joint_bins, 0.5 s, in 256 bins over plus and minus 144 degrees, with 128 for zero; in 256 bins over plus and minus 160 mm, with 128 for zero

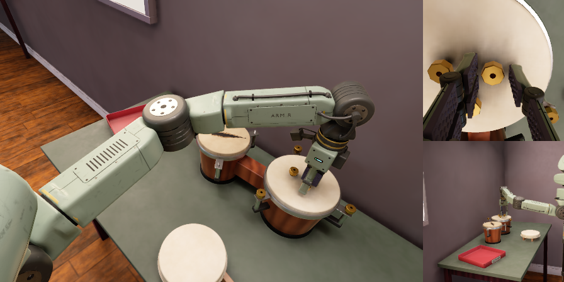R joints 26 99 81 64 -95 -103 31, 555 -538 195, 0 0 -100, -85 53 0, 34. Torso joints 616. Base. Camera 122 -303 697, 74 4 -68, 12 -99 7

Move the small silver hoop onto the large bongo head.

122 130 126 135 128 128 121 28 129 128 128 128
